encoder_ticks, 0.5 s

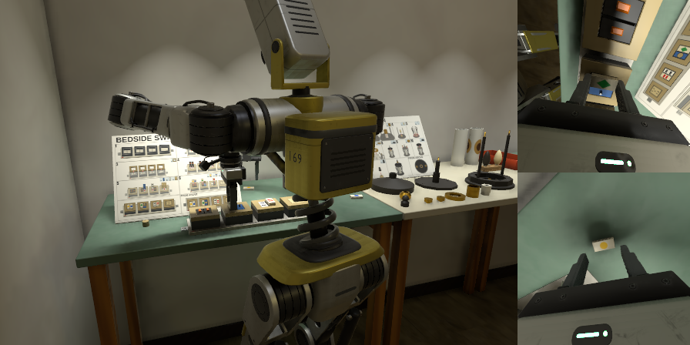R joints 92 13 -112 53 -75 74 68, 577 -120 56, 0 0 -100, -51 -86 0, 59. L joints 98 29 -111 128 85 -73 -4, 298 76 68, 0 0 -100, 98 -22 0, 44. Torso joints 422. Base. Camera -608 460 429, 85 -45 -26, -47 -88 -2
3093,2200,776,2652,1192,2893,2822,59,3159,2377,788,3502,3014,1221,2000,44,422,0,0,2048

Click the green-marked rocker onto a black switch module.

3091,2198,777,2645,1193,2895,2819,59,3141,2373,775,3491,2991,1230,2001,33,422,0,0,2048
